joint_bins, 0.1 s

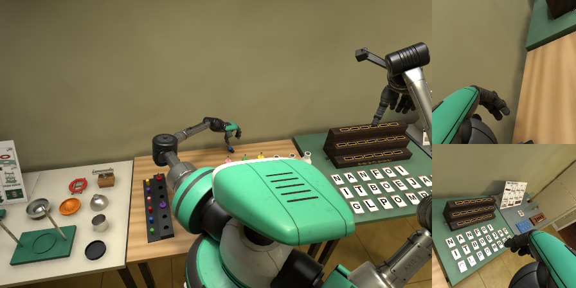R joints 137 17 -78 63 -94 106 -129, 496 -57 606, 0 0 -100, 100 -9 0, 96, tips 15 -12 123, 21 106 124, 4 106 125, -13 107 122, -28 104 102. L joints 58 79 -65 71 103 -30 -22, 557 557 107, 18 0 -98, -98 6 -18, 48, tips 15 -15 124, 24 -78 126, 6 -78 125, -10 -40 66, -21 -39 59. Torso joints 281. Base. Camera -283 -176 1049, 52 54 -66, 71 -70 0

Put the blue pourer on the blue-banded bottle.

128 128 128 128 128 128 128 255 128 128 128 128 128 128 128 128 128 128 128 128 128 128 128 125 126 129 123 133 131 123 128 128 128 128 128 128 128 128 128 128 128 128 128 128 128 128 128 128 128 128
